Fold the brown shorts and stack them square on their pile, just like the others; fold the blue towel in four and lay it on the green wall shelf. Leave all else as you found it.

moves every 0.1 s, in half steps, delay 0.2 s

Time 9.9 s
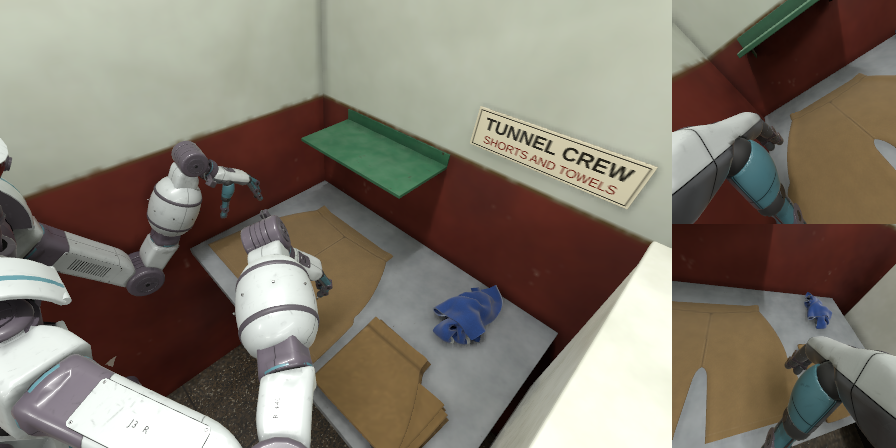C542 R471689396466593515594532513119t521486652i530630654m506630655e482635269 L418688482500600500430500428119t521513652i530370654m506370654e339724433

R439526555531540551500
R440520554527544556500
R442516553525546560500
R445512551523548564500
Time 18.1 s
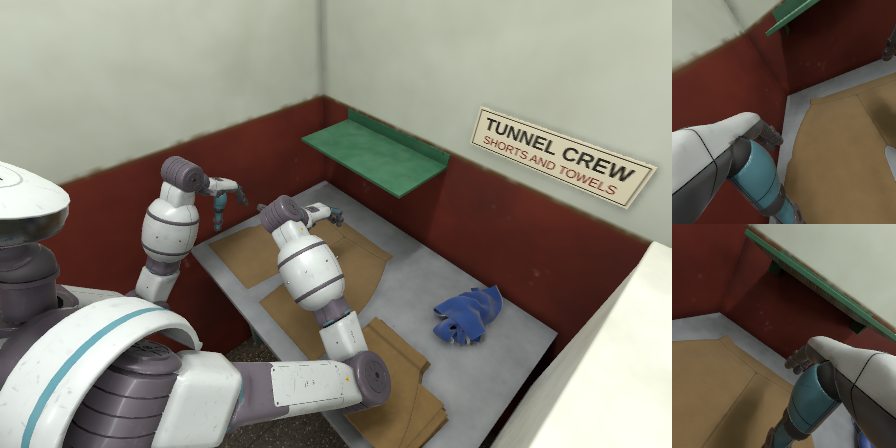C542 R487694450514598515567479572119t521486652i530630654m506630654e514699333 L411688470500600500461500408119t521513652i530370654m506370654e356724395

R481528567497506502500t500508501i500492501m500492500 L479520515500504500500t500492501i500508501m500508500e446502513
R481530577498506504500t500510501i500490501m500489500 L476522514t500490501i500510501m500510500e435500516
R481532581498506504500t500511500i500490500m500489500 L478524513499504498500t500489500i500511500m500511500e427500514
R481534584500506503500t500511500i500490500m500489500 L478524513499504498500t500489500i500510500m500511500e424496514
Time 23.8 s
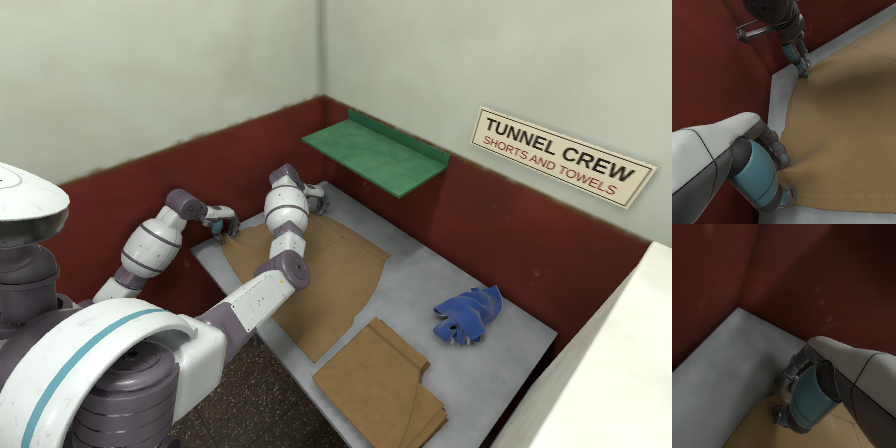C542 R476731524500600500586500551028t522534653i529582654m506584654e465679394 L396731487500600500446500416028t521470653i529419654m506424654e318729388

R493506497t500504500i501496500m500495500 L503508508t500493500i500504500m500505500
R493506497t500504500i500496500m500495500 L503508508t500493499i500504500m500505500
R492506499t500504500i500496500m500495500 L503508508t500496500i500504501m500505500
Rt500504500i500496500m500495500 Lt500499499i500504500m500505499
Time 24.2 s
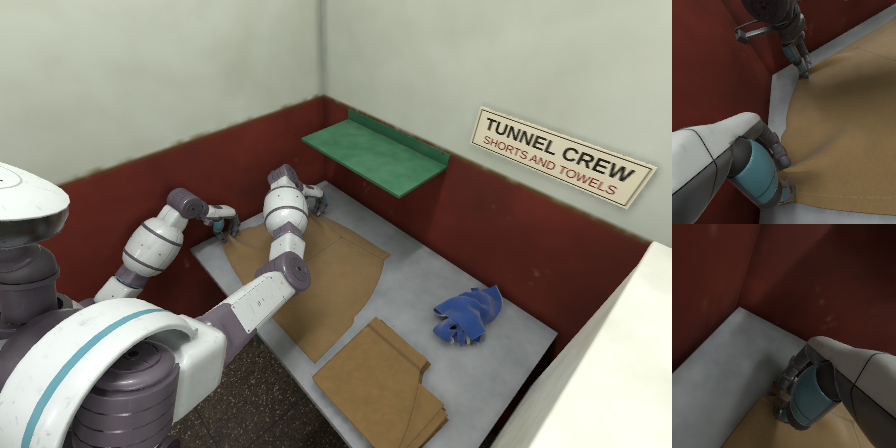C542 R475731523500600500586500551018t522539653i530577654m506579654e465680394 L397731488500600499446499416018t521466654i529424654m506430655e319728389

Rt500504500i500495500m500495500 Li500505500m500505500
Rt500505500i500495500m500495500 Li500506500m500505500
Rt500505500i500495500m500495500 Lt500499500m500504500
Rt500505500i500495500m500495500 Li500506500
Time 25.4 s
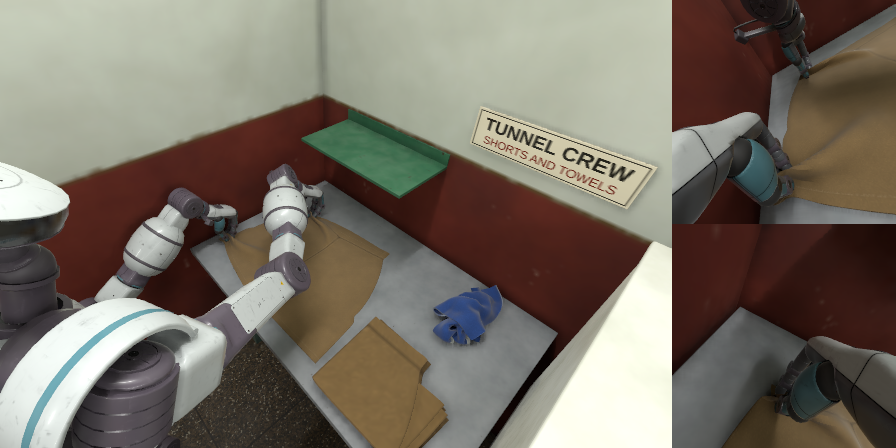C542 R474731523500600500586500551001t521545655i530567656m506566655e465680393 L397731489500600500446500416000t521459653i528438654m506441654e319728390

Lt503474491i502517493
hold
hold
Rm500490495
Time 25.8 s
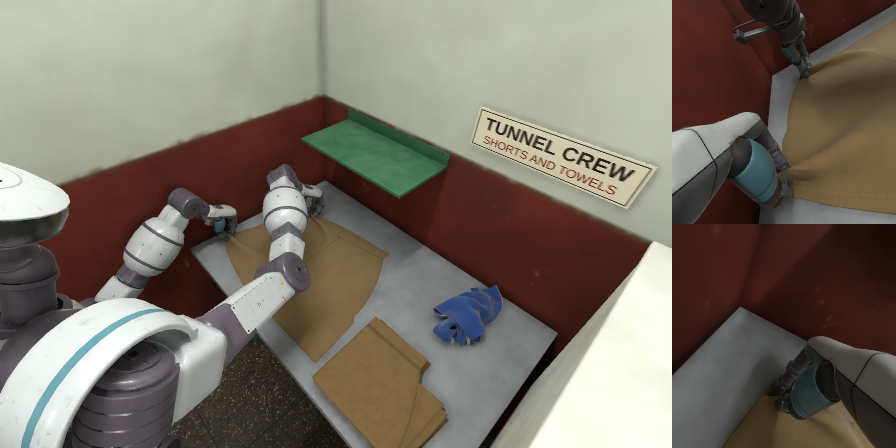C542 R474731523500600500586500551000t521547654i532567656m506567655e465680393 L397731489500600500446500416000t521459653i526438654m506441654e319728389

R500506500500500500500 L498504501
R502498496502500499500 L505488494503500500500
R508488490506498498500 L514470485506502501500
R512478486508496497500 L521456478507504500500
R515476482508496497500 L522452475507506500500
R512478482508496497500 L523454474507506500500
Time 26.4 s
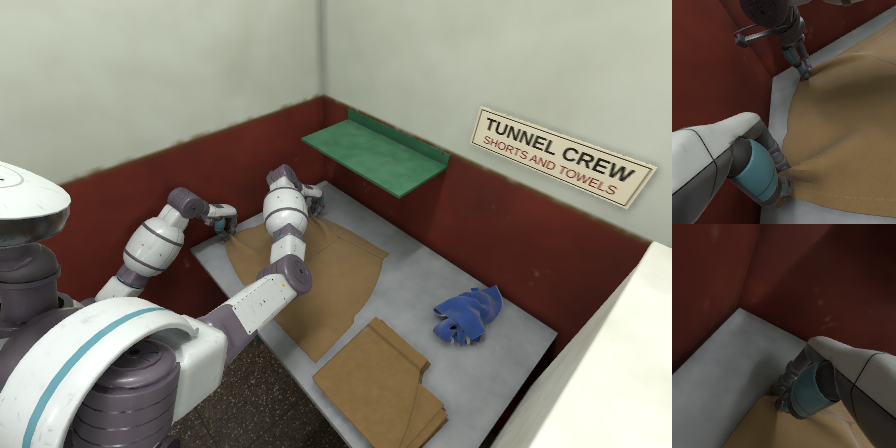C542 R474730522501600501586499551000t521547654i532566656m505566655e467682391 L398729488500600501446501416000t521459653i526439654m506441654e319729389

R513482484508496497500e533514474 L522456475507504500500
R514478485508496497500 L525456473507504500500
R515478482508496497500 L527454472507506500500
R515480480508496497500 L525452470507506500500
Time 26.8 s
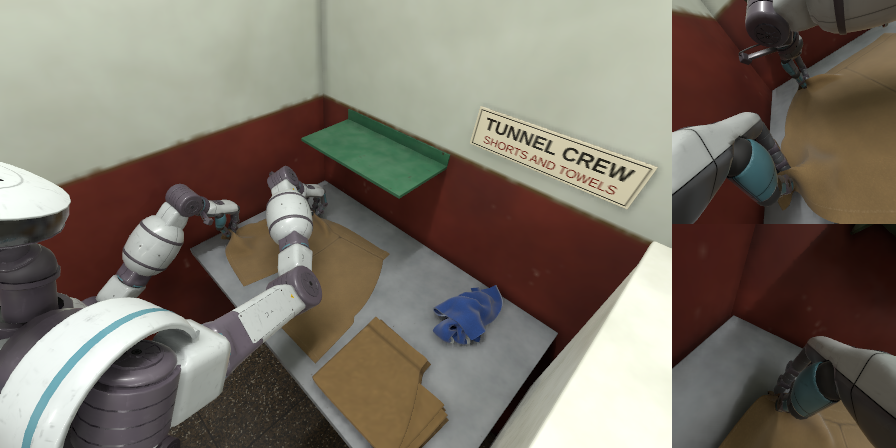C542 R477725519503600508584493554000t521548654i532567656m505566655e474687386 L403718483500600507443506418000t521459653i526438654m506441654e321728390

R515478480508496497500 L525450470507506500500
R516476481508496497500 L527452469508506501500
R515478480509496499500 L528454470508506501500
R518478480510494498500 L530452469507506500500
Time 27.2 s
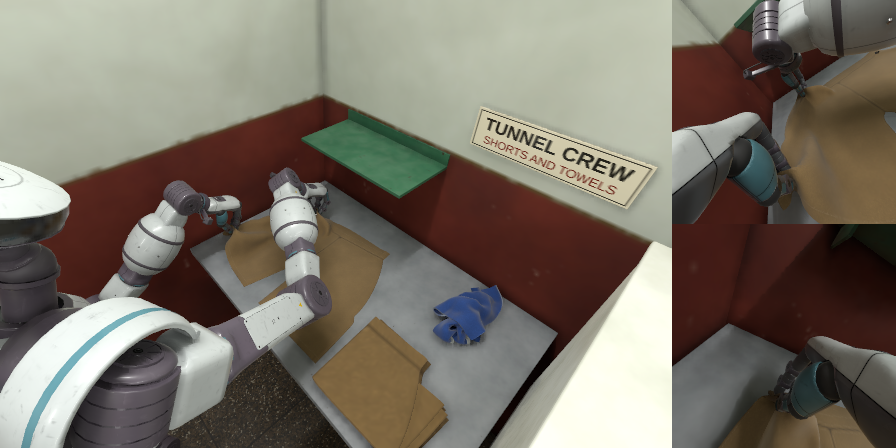C542 R480720515505599514582488556000t521548654i532567656m505566655e480689380 L409708477501599513439511421000t521459653i526438654m506441654e323727392

R517478479510494498500 L527452469507506500500
R511486485 L518466477
L508488490
hold
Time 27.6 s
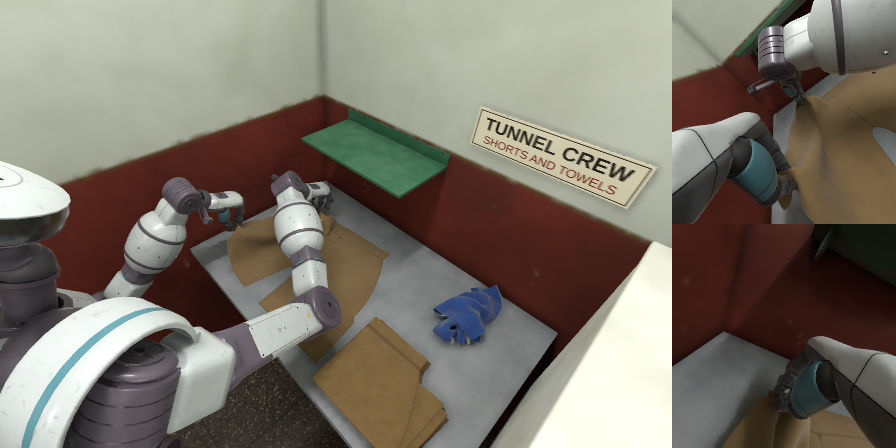C542 R483716512507598521580483557000t521548654i532567656m505566655e486693373 L414700471501598519437515424000t521459653i526438654m506441654e327726395

hold
hold
R502498499 L502498499
L502498499502500499500
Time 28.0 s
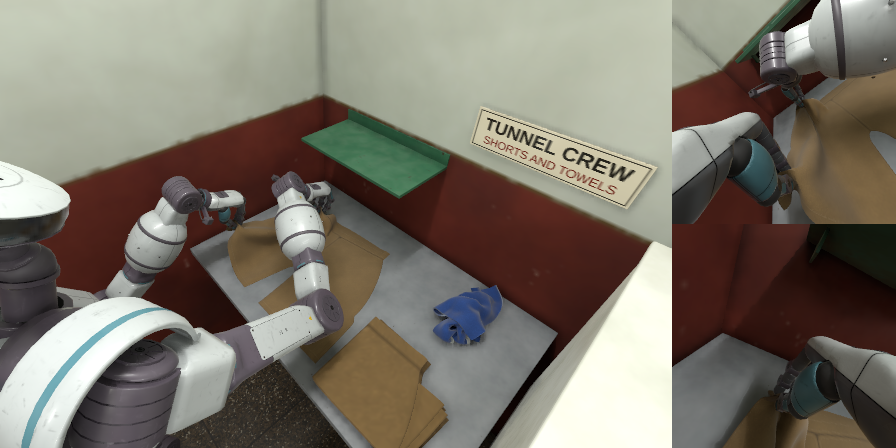C542 R484715511506597522580482558000t521548654i532567656m505566655e487693373 L415697470501598520436516425000t521459653i526438654m506441654e328726395

R503498500 L502498499
hold
hold
hold
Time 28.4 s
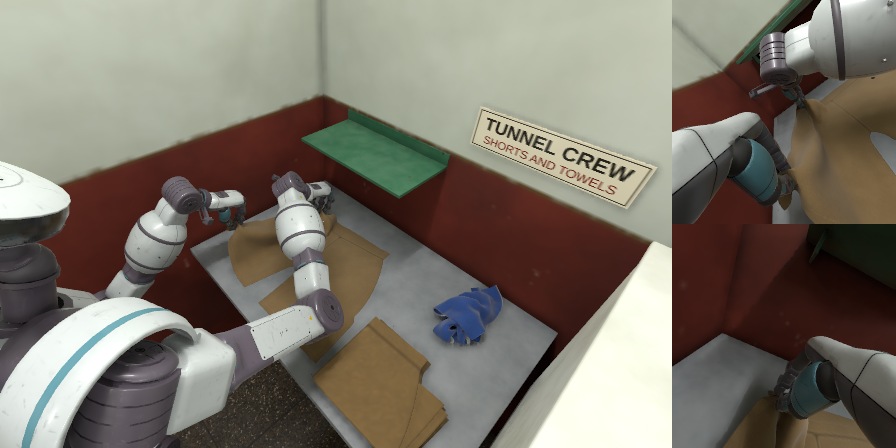C542 R484714511506597522580482558000t521548654i532567656m505566655e487693373 L416696469502598521436517425000t521459653i526438654m506441654e328726395

hold
L500500500
hold
R500498497502498499500 L503496498
R508490490504496499500 L512480486503504500500
R515482482508496497500e529504475 L523462474507506500500
R518478477509496499500 L532452465510506500500
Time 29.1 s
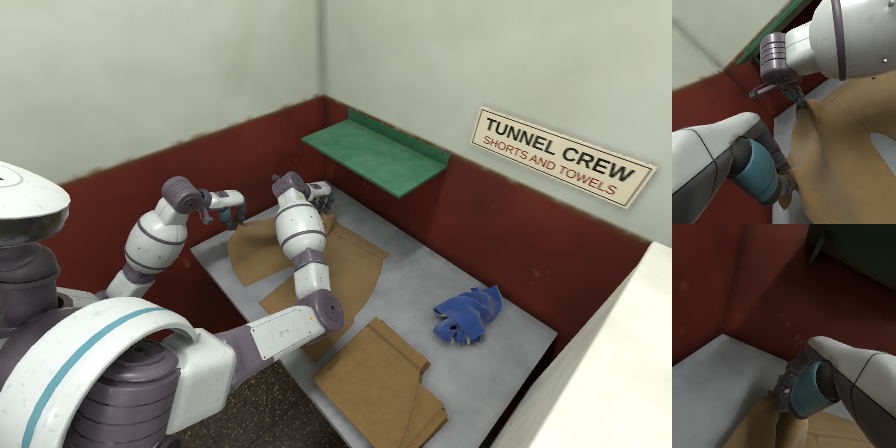C542 R485714510507597523579481558000t521548654i532567656m505566655e488693372 L416696469502598521436517425000t521459653i526438654m506441654e329726395

R520478476509494499500 L532454463508506501500
R518480477509492499500 L531454464508506501500
R518480477509492499500 L531456464507506500500e505476538
R518480477510494500500 L531458464507506500500e502472540
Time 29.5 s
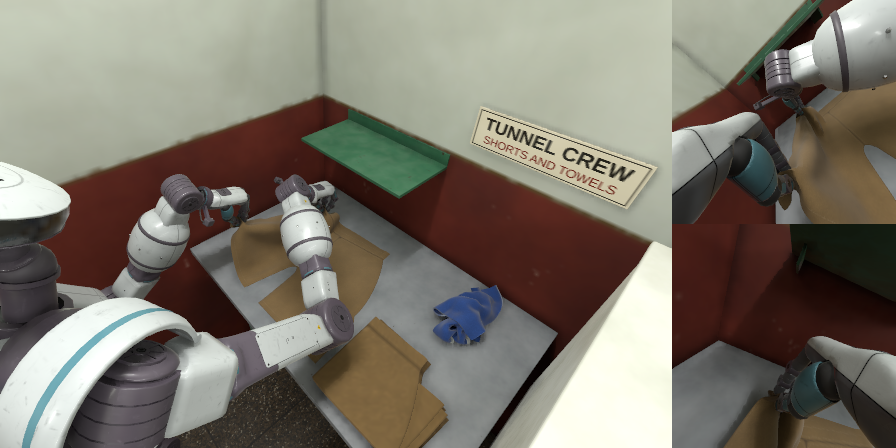C542 R489709506507595529577476560000t521548654i532567656m505566655e493694366 L422686462503596527432521430000t521459653i526438654m506441654e333724398

R520480476510494500500 L530458467507506500500e515478531
R520482476510492500500 L534460464507506500500
R523482477510492500500 L535462463507506500500
R523482477508492501500 L534462461507508500500e522476531
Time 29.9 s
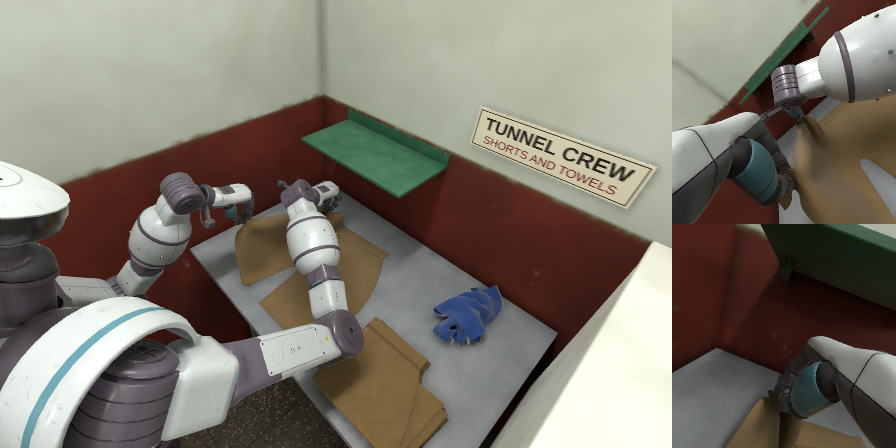C542 R492705502506593536573471562000t521548654i532567656m505566655e499696359 L429678455504595532430526434000t521459653i526438654m506441654e336720405

R520484476508492501500 L532466463507506500500e508466543
R520484476508494501500 L531470464508506501500e514470537
R520488476508494501500 L534474461506506501500e529478524
R522490475507492503500 L536478460504506502500e524474527
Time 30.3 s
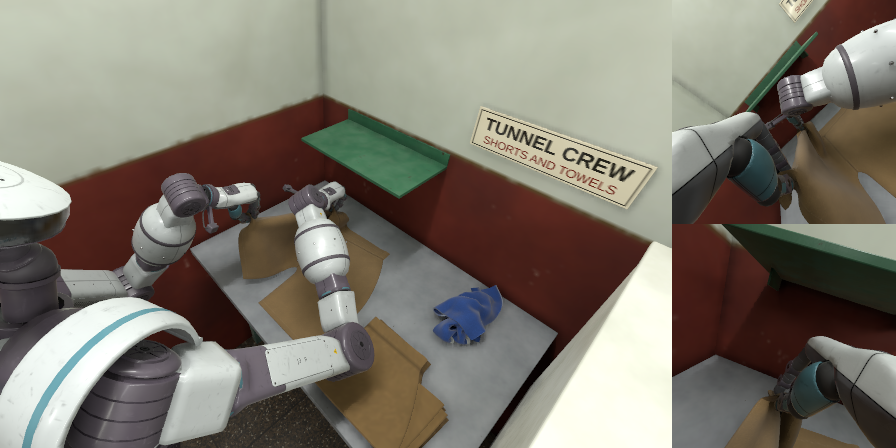C542 R496701497503591542570468564000t521548654i532567656m505566655e505697351 L436670447505592538427529439000t521459653i526438654m506441654e340715411

R523492477507492503500 L535482463504506502500i503518492e514466534
R523496477506492505500 L534492464505508504500e512472528
R521504478505492507500 L532506463503508505500e510476525
R522504479503492508500 L534512461503506505500e508474526
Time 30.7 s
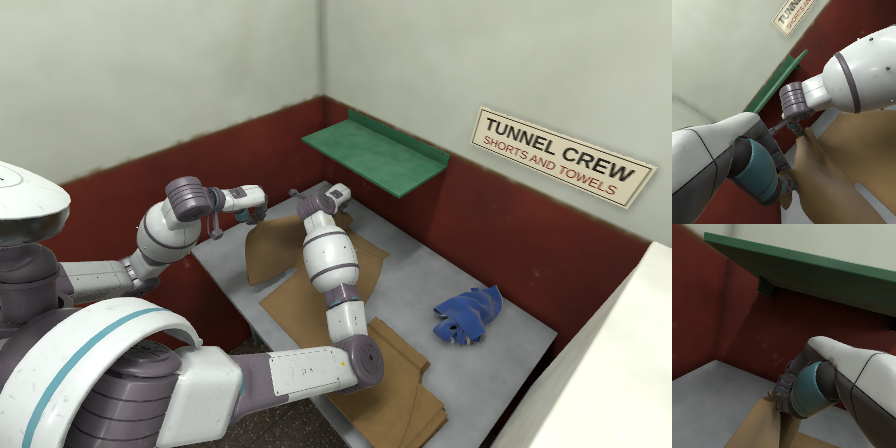C542 R501699492500588547567465565000t521548654i532567656m505566655e510697343 L443666440505591542424531443000t521459653i525438654m506441654e345709417

R523504477503492508500 L534516461502506506500e514480517
R523510477501492509500 L534522461502506506500e520492503
R523510477501492509500 L535524463502506506500e517488510
R521510478501492509500t503531488 L534526464502506506500e511478519
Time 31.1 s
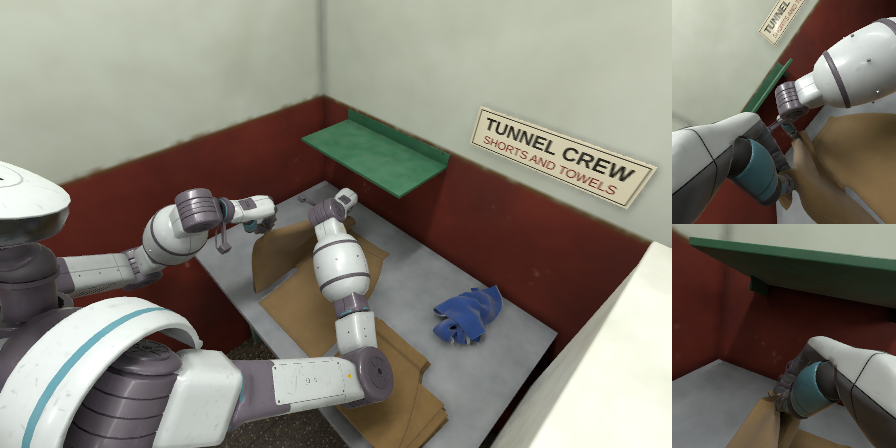C542 R505700487492587549565468568000t521548654i532567656m505566655e515697335 L450669432503590544420529447000t521459653i525438654m506441654e347704422

R521514478501492509500 L532530465500506507500e514484512
R522514479500494510500 L534532464501508509500
R524514478500494510500i496480491 L535534463501508509500
R521514478500492510500 L534536464503506508500
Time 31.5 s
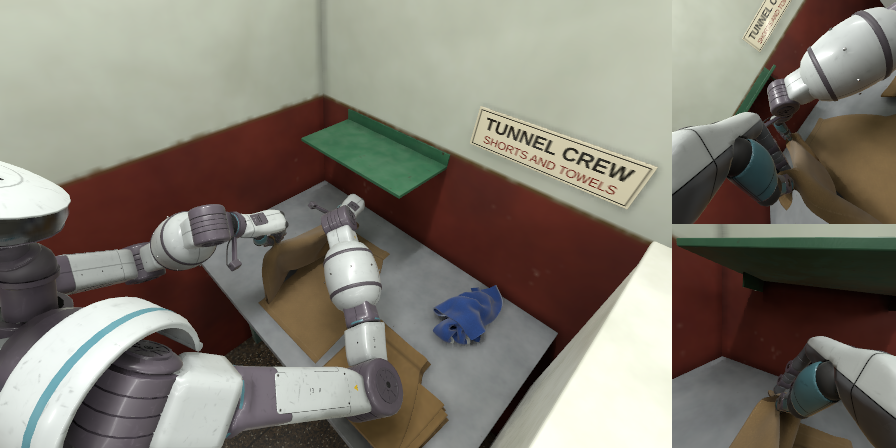C542 R509703483484586549563471572000t521548654i532567656m505566655e519695327 L457675425501589545417526451000t521459653i526438654m506441654e351701424

R521516478500492510500 L532538465502506506500
R521516481500494510500i501478491 L532540465500508507500
R521516481498494511500m501491496 L532540465501506509500
R521516481498494511500 L532540465503506508500
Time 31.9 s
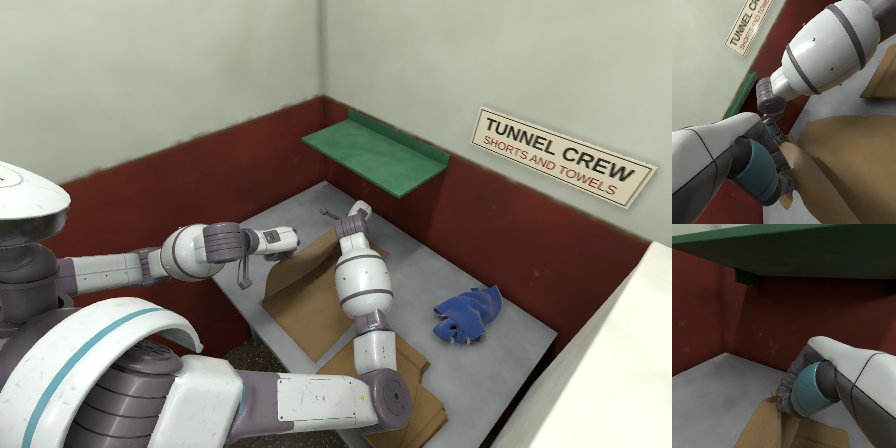C542 R513705479477585547562475575000t519548654i527568656m505566654e522694321 L463681418498588547413522455000t521459653i526438654m506441654e356702422

R521516481499494508500 L529538468503506508500
R514512488499496506500 L518524480
L507508493
hold
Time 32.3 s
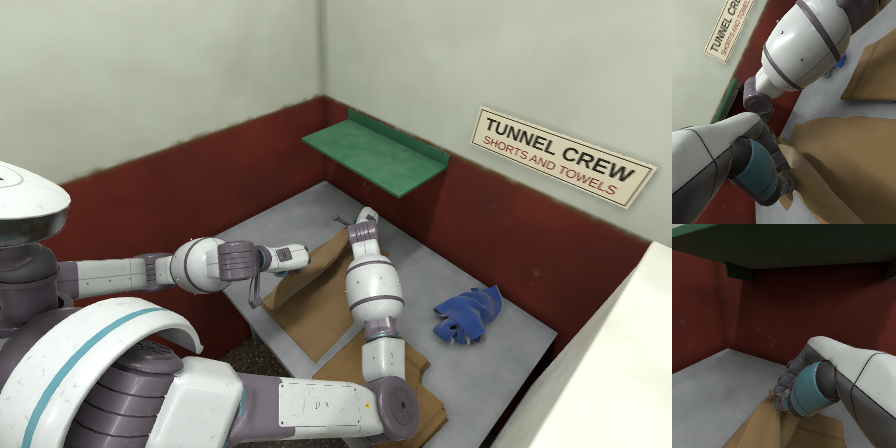C542 R517709474468583545560481578000t521548654i532567656m505565654e525692316 L470690411494587549410517460000t521459653i526438654m506441654e361704418

hold
hold
hold
R499502498
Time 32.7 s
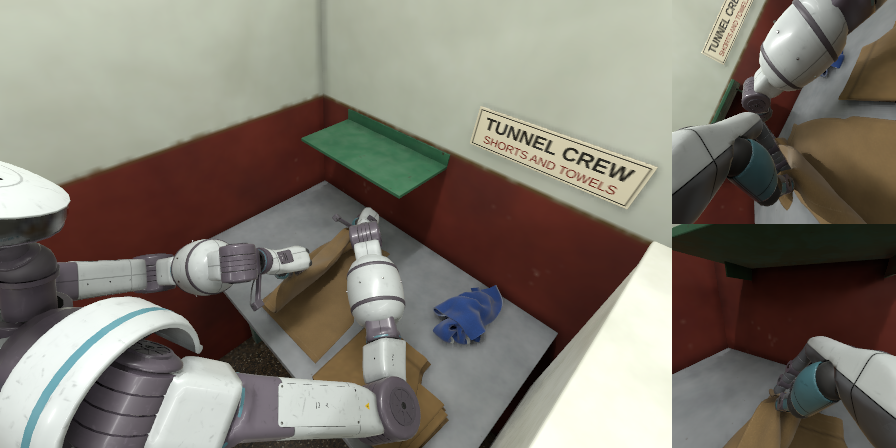C542 R517709475468583545560481578000t521548654i532567656m505565654e526691315 L471691410494587549410517460000t521459653i526438654m506441654e362705418

R497502500 L497500500
Re504496499
Le497496507
L500500500
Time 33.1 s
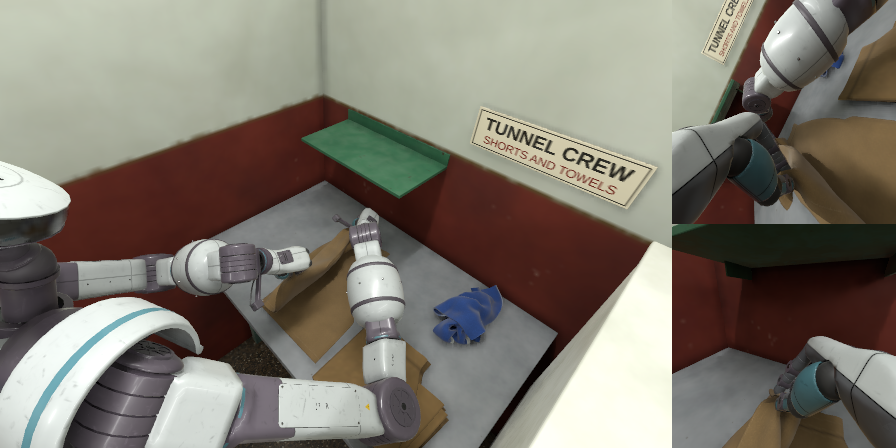C542 R517710474468583545560481578000t521548654i532567656m505565654e526692315 L470691410494587549410517460000t521459653i526438654m506441654e362705418

hold
hold
hold
hold
hold
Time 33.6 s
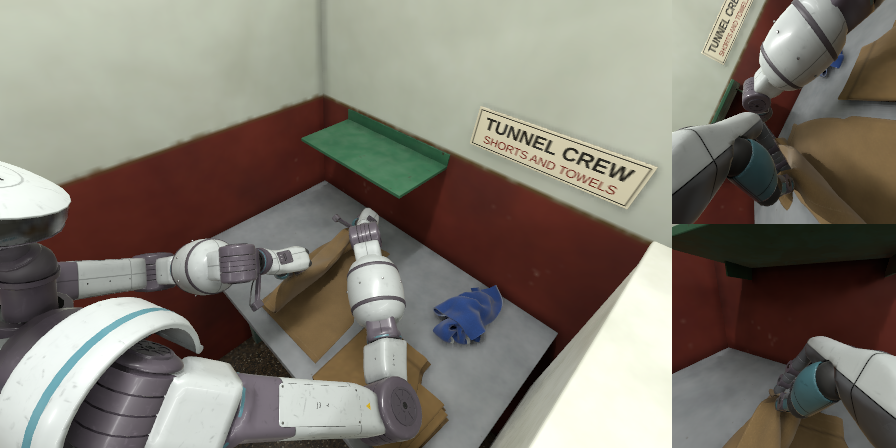C542 R517710474468583545560481578000t521548654i532567656m505565654e526691315 L470691410494587549410517460000t521459653i526438654m506441654e361704418

R505502497501500504500 L507504493504502502500
R510502493502500510500 L514510485509504506500
R514504488503502515500 L518514477513506508500
R515504487504502517500 L520514473516506509500
R517506486503502518500 L522518472516506509500
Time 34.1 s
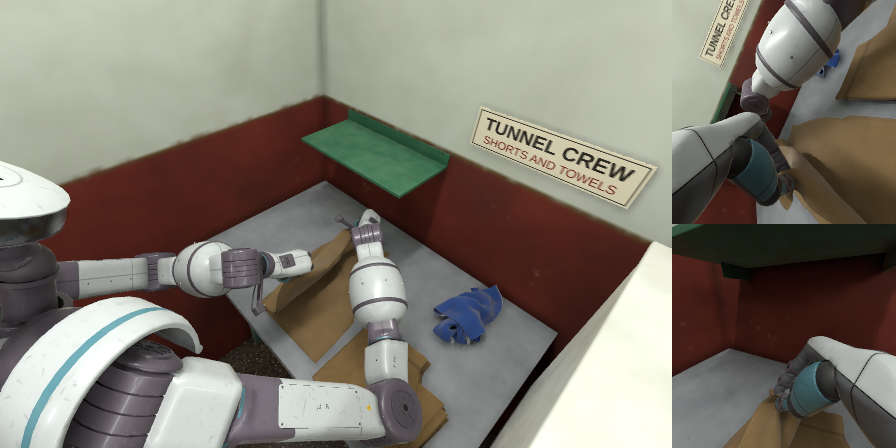C542 R517710474465582546561483578000t521548654i532567656m505565654e526691314 L472692409494586551409516461000t521459653i526438654m506441654e363704418

R520506486504500519500 L525520473517506510500
R518510485505500521500 L524522471520506511500
R518512485506502523500 L525524470520508511500
R518512485506502523500 L524528468520508511500e532486500
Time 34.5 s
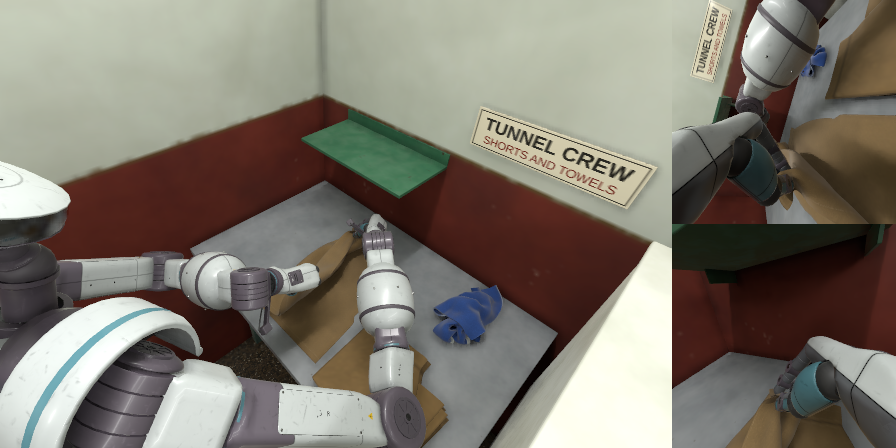C542 R521711471454575548563490577000t521548654i532567656m505565654e527691310 L477696404490577563406514468000t521459653i526438654m506441654e369702418

R518512485506502523500 L524530471521508512500e532484500
R520512486504502524500 L522530472521508512500e531486495
R518514485504502524500 L520532473521508512500e529490492
R517516486506502523500 L520534473520508511500
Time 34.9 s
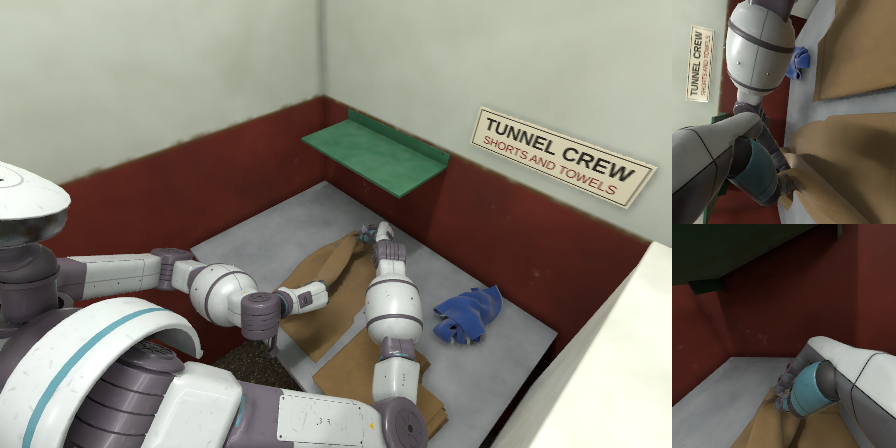C542 R524713468443564552566497575000t521548654i532567656m505565654e527691305 L482701398487565575404511475000t521459653i526438654m506441654e376699417

R515516487506502523500 L518534477520508511500e521510481
R515516490506502523500 L517532479519508509500e511526468
R513516491505502521500 L515532480517506510500e504536461
R511514492504500519500 L512532482517506510500e498536460
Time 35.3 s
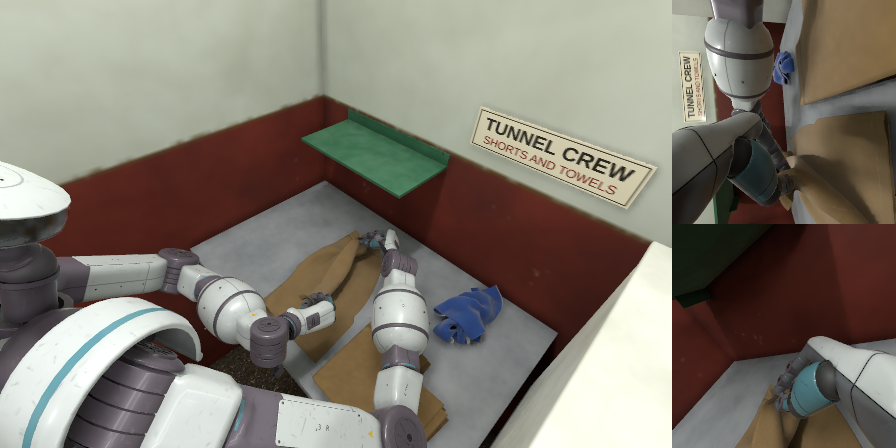C542 R527716465434552555566505575000t521548654i532567656m505565654e527693302 L486707393487553584402506481000t521459653i526438654m506441654e381698415

R510516490503500518500 L510530483516506509500e495536462
R509514491503502515500 L508526487515506507500e494530470
R507510495504502512500 L508522490512506506500e497520478
R503506498 L504512495e496510488
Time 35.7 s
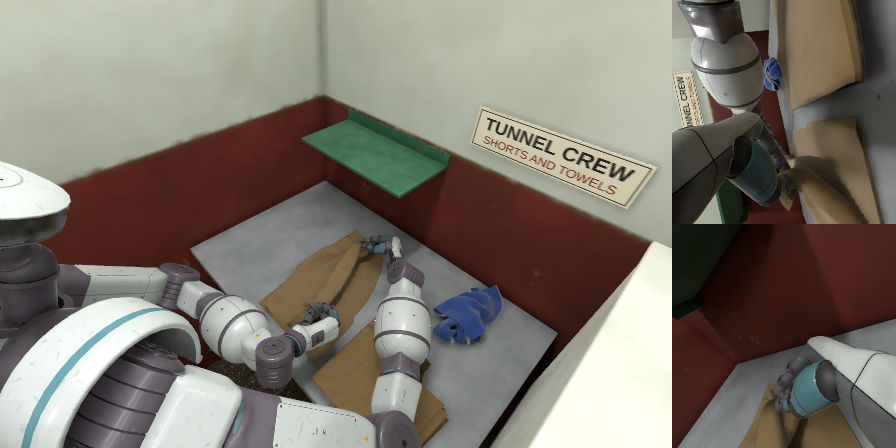C542 R530718463428541557566512574000t521548654i532567656m505565654e524696301 L488713390487541590401502485000t521459653i526438654m506441654e381706406

R502502499
hold
hold
hold
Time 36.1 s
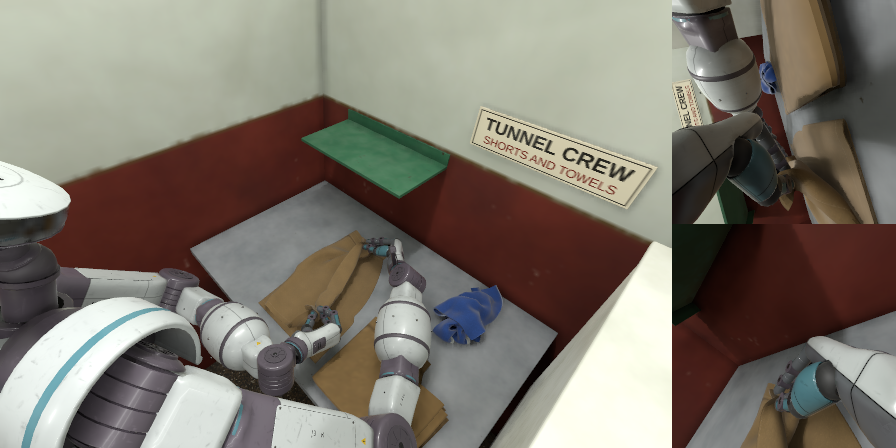C542 R530719463427537558566514574000t521548654i532567656m505565654e523698300 L489715389488538592401500487000t521459653i526438654m506441654e381709403

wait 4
R500502500t503525490i497485494m501496497 L502502499t502479493i503514494m500502497e497508492
R501504502t501499498i498508500m500513501 L502504499t501501500i503493501m500488501e493516483
Rt501475501i499532501m500537502 L499506498t500526502i502463502m499459502e491522480
R501502502t501459500i499535500m500541500 L499506498t499536501i502457501m500454502e489520481
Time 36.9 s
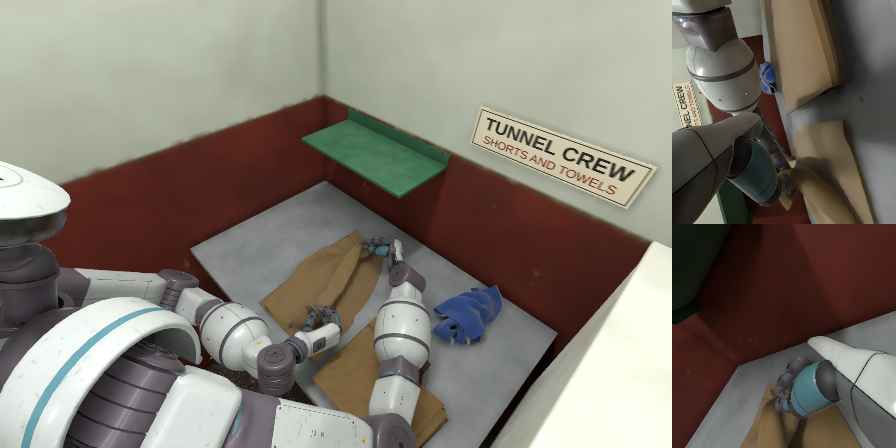C542 R530720463427537558566514574000t521548654i532567656m506565654e523698300 L489716389488538592401500487000t522458653i527437654m506440654e380709403

Rt501460499i499528499m501531499 L500506500t499533500i502463499m500465499e488520479
R501502502t500477498i499517498 L500504500t500516499e489518478
R500504500t500493499 L499506498m500495499e489520478
R500504500 L500504500t500500499e492518481
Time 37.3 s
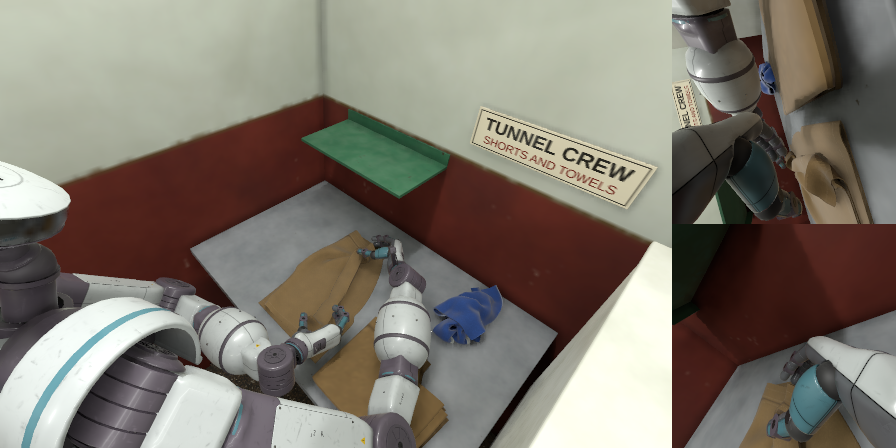C542 R530720463427537558566514574067t522514655i530600656m506605655e522698301 L489716389488538592401500487071t521489654i529397656m506396656e378713399

R501504502 L500504500t500499500e494512487
R503502500
R507498493499500498500 L504496495497500500500
R515494482498498494500 L506488488493500497500
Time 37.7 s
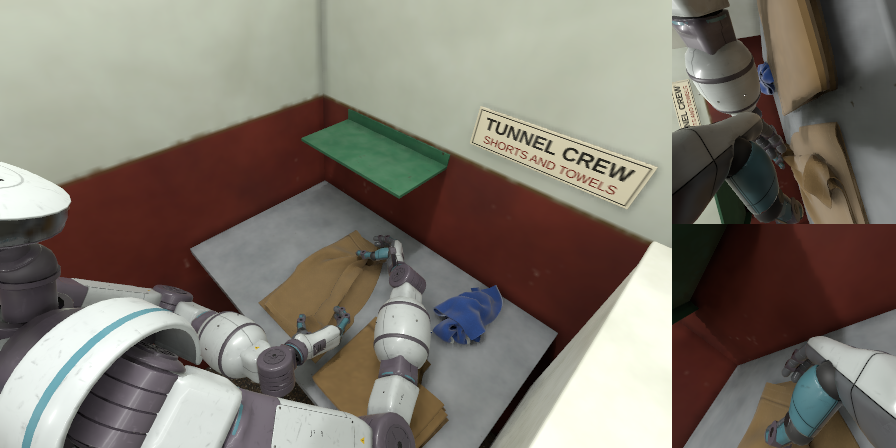C542 R531721463427537557566514574081t521507654i530609655m506609655e522699301 L489718389488538592401500487081t521493653i530392655m506392655e376717395

R519488475499498491500 L509480484489500495500
R521484471498498490500 L509478484487500495500
R521480471498500487500 L509474484485498496500e520490501
R521480471498498487500 L509470484485498496500e524486503
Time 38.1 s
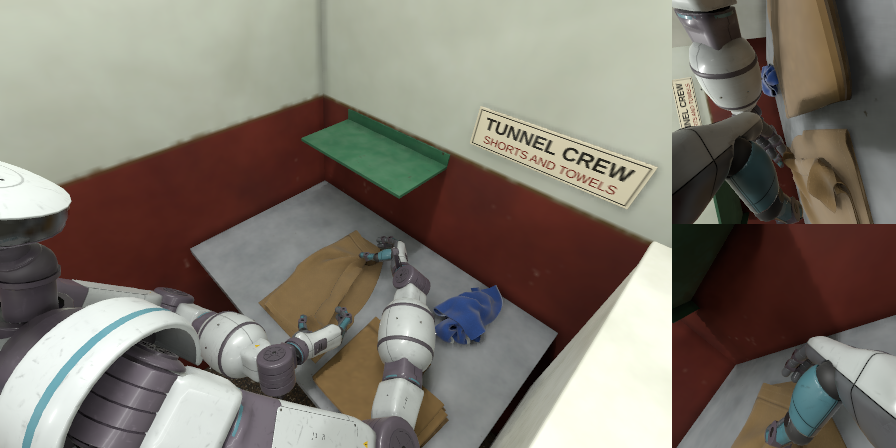C542 R534719459428541557566511575081t521507654i530609655m506609654e524697299 L490715387489543590401501487081t521493654i530392655m506392655e378717393

R518478470498498487500 L506466488484498494500e519492496
R517476469495498486500 L504468488482500495500e513500491
R513468469497498485500e527460469 L502462489481500494500e516488506
R512466472497498485500 L500458493481498494500e521474522
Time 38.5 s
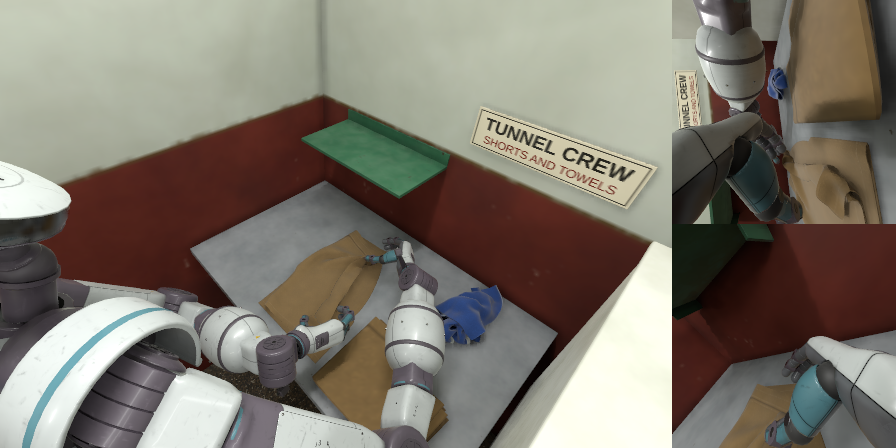C542 R538716453432549555566506575081t522507654i530609655m506609654e528692292 L492710384490554584401503486081t521493654i530392655m506392655e381716392

R509468474497498485500 L497456500481498494500e521466534
R503466476497498485500 L496456501481498494500e518464536
R499464478497498485500 L492456503481498494500e515464538
R498460480497498485500 L489454505482498495500e510462539
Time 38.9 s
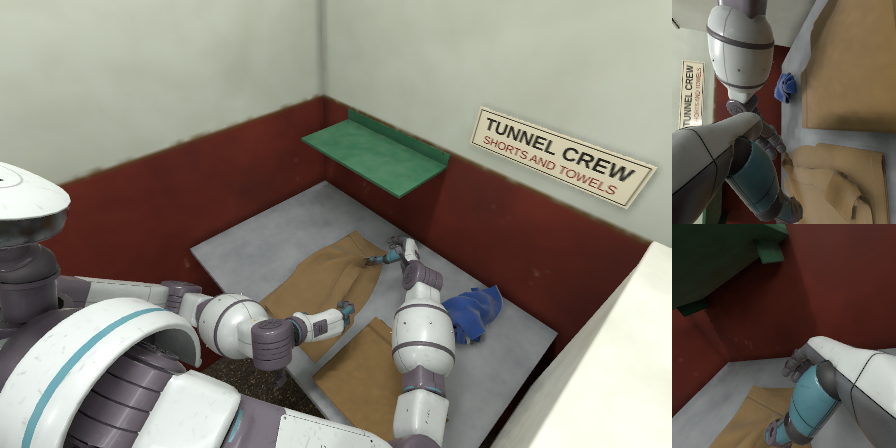C542 R540709447438557553566501575081t522507654i530609655m506609654e533683286 L492701382492565576401505485081t521493654i530392655m506392655e385712396

R495464482498498487500 L489456508482498495500e507464541
R503500500500500500500 L502504499501500502500e500502497
R500500500
hold
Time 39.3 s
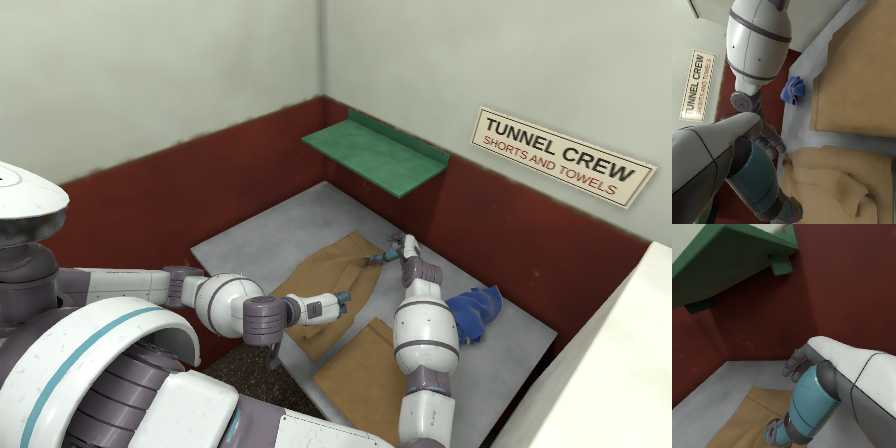C542 R540705445441562552565498576081t522507654i530609655m506609654e535678283 L490693383494573568402508483081t521493654i530392655m506392655e387704404

L500496500502500499500
hold
hold
L502502499
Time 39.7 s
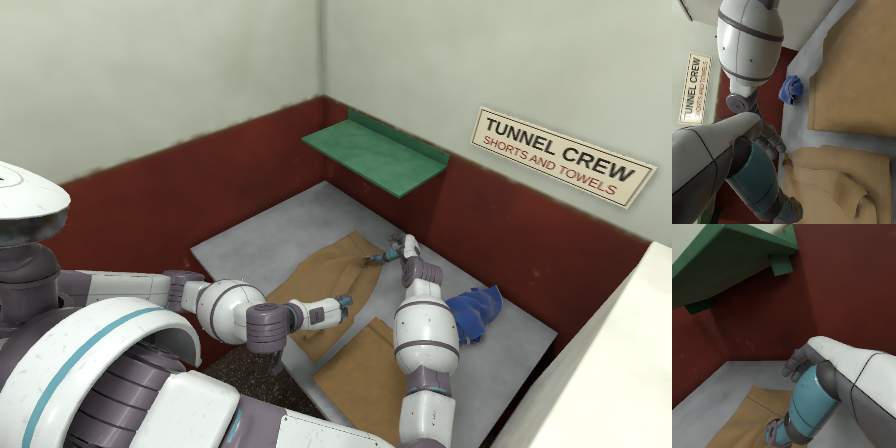C542 R540705445441562552565498576081t522507654i530609655m506609654e535678283 L491696382493571570402506484081t521493654i530391655m506392655e387706402

L501506504500504503500
L499512508496508505500
L498520514496512508500
L497526517494516512500
L494532523493520515500
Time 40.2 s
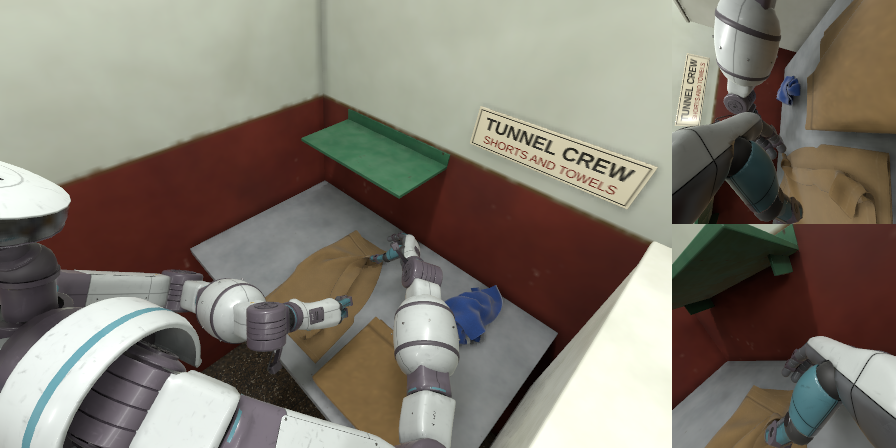C542 R540705445441562552565498576081t522507654i530609655m506609654e535678283 L490698383494571570401505487081t521493654i530391655m506392655e386706403

L491536526490524514500
L486540529488528514500
L483540529485530513500
L479538529482532513500
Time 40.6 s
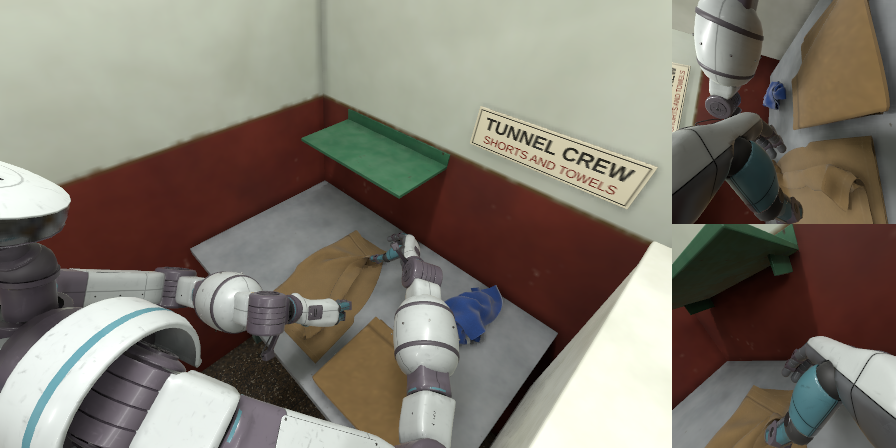C542 R540705445441562552565498576081t522507654i530609655m506609654e535678283 L489704387496574567400495501081t521493654i530391655m506392655e379707407

L475534530481534511500e430494539
L472530530480536507500e422492542
L469522529477536502500e417492539
L466514529474534498500e414492534
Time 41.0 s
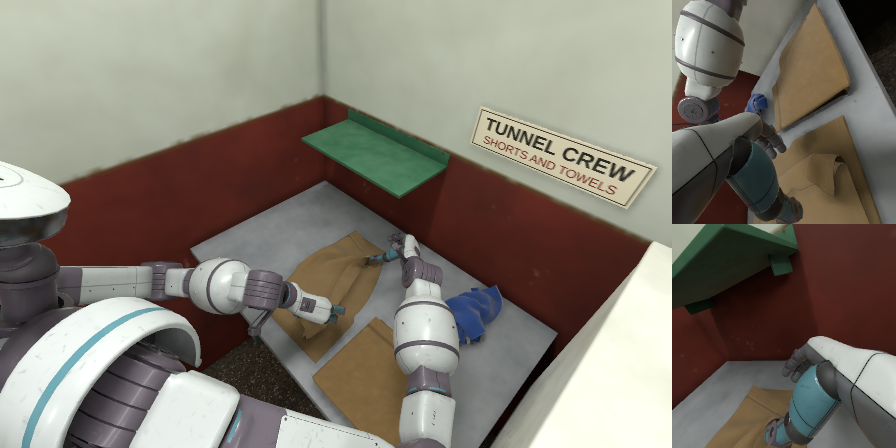C542 R540705445441562552565498576081t522507654i530609655m506609654e535678283 L486711392503580560403487521081t521493654i530391655m506392655e366707414

L463502528474532494500e413488532
L462496526473528490500e410486529
L460492523469522487500e411486523
L461490520465514485500e413486519
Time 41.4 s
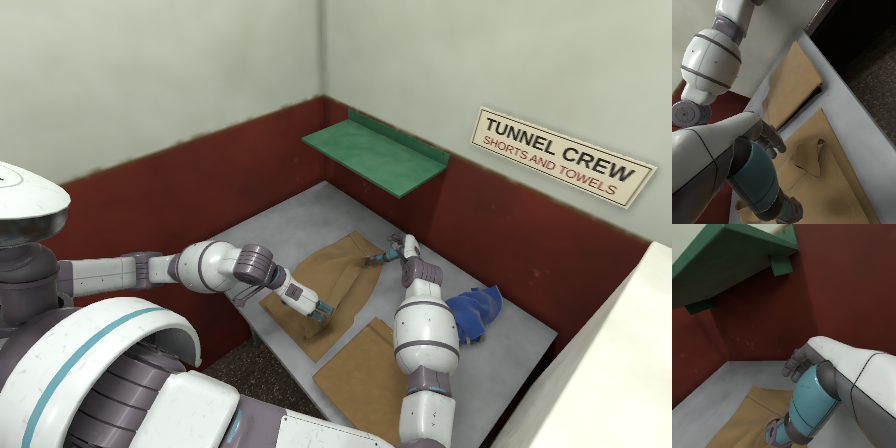C542 R540705445441562552565498576081t522507654i530609655m506609654e535678283 L479716398517589543413493549081t521493654i530391655m506392655e349705421

L460488516461506486500e416488513
L460488516459502487500e420490507
L502500499500500500500
hold
